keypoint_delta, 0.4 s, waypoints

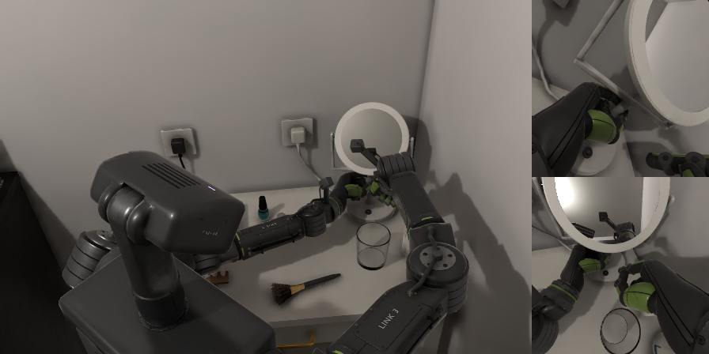R 197 879 949, -37 92 9, 61 17 77, 0, tips 33 78 94, 28 106 124, 5 40 64, -10 37 58, -22 37 55. L 229 923 1074, 98 14 15, 15 0 -99, 0, tips 22 -53 115, 25 -63 123, 5 -37 83, -10 -40 66, -21 -39 60. Camera 1774, -4 63 77, 100 7 0

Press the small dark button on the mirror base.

R495543519499500500499500500t500500500i501503497m500500500r500500500l500499500 L500500500499498499500498499t502478481i497515494m500498504r500500499l500500499
